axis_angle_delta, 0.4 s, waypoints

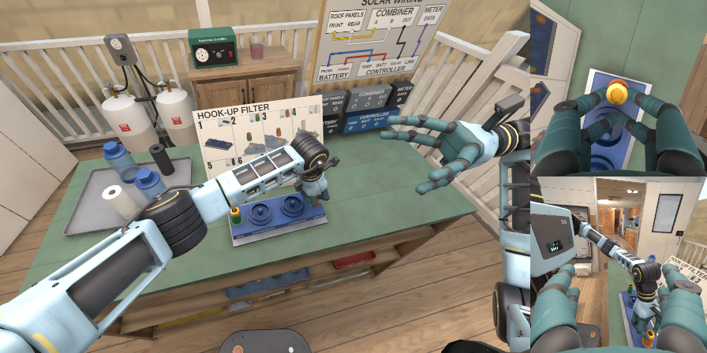R 392 -264 1235, -9 99 -7, 99 9 6, 112, tips 19 -66 131, 19 66 131, -19 66 131, -19 -66 131. L 498 -161 955, 14 -23 -96, -88 -47 -2, 17, tips 19 15 130, 19 -19 131, -19 -6 127, -19 4 127. Base. Camera 131 -5 1486, 65 -2 -76, -3 -100 0

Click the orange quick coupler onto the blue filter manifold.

right position: 0.0 0.0 0.0; rotation: -0.75 -0.63 0.20 0.1; thumb: 0.0 0.0 0.0; ring: 0.0 0.0 0.0
left position: 0.1 0.0 0.3; rotation: 0.77 0.59 0.24 0.4; gripper: 1.9; thumb: 0.0 0.2 0.0; index: 0.0 -0.2 0.0; middle: 0.0 -0.2 0.0; ring: 0.0 0.2 0.0
base: 0.0 0.0 0.0
